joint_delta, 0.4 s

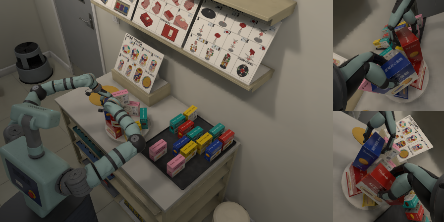R joints 101 44 -72 93 92 -81 77, 584 -12 212, 1 1 -100, 92 38 1, 41, tips 13 11 105, 18 65 105, 3 65 105. L joints 96 55 -71 76 130 -69 11, 613 110 213, -14 -13 -98, -65 76 0, 40, tips 13 -13 104, 18 -66 105, 3 -66 105. Torso joints 200. Base. Camera -260 -926 1417, 60 41 -69, 57 -82 1

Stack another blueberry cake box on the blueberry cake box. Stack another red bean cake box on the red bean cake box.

R490498497503487507502486t500504500i500497499m500498499 L490497500502491510495486t500496499i500503499m500502499 B500500500
